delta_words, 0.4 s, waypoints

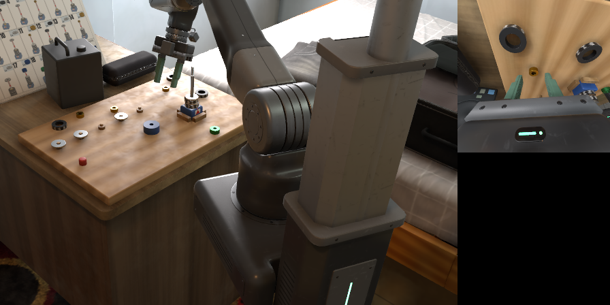R -138 743 1470, -20 90 -38, 88 0 -48, 46. Base. Camera 797, 3 55 83, 100 -6 0

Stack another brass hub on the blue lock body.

R right 1 down 15 tipaway 0 close 11 B500500500
